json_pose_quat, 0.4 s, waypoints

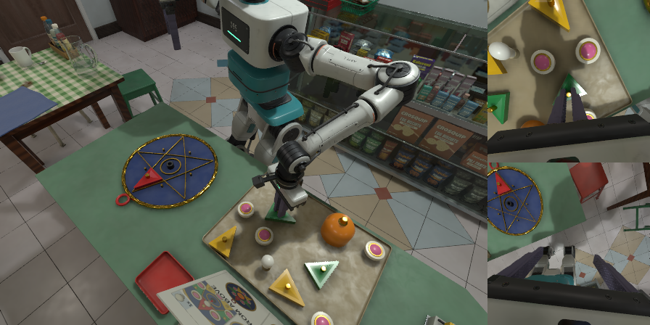R 332 -138 321, 0 0 -100, -17 -99 0, 128. L 281 544 39, 0 0 -100, -5 -100 0, 12. Base. Camera 569 815 731, -32 -55 -77, -87 49 1
{"right": {"position": [0.332, -0.138, 0.321], "rotation": [0.001, -0.997, 0.083, 0.000], "gripper": 0.128}, "left": {"position": [0.281, 0.544, 0.039], "rotation": [0.001, -1.000, 0.024, 0.000], "gripper": 0.012}, "base": [0.000, 0.000, 0.000]}

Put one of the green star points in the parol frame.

{"right": {"rotation": [0.003, -0.997, 0.081, 0.000]}, "left": {"position": [0.283, 0.543, 0.068], "rotation": [0.001, -1.000, 0.024, -0.001], "gripper": 0.000}}
